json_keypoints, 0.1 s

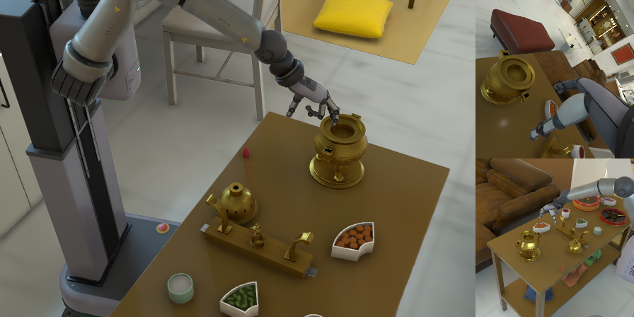R 583 -81 244, 0 0 -100, 100 0 0, 81, tips 13 -11 103, 20 89 104, 5 90 105, -8 33 60. Base. Camera 670 -1101 1071, -18 70 -69, 97 24 -1
{"arm": {"points": [583.2, -81.6, 363.9, 532.8, -81.4, 243.9, 633.4, -81.4, 243.8], "thumb": [12.7, -10.5, 103.2], "index": [19.7, 88.9, 104.3], "middle": [5.2, 89.6, 105.3], "ring": [-8.0, 33.0, 59.9]}, "base": [0.0, 0.0, 0.000]}

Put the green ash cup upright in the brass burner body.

{"arm": {"points": [582.9, -82.3, 363.2, 532.5, -82.3, 243.2, 633.1, -82.3, 243.1], "thumb": [12.6, -7.5, 104.2], "index": [19.7, 83.9, 105.3], "middle": [5.2, 86.6, 105.3], "ring": [-8.0, 34.0, 55.9]}, "base": [-0.1, -0.2, 0.000]}
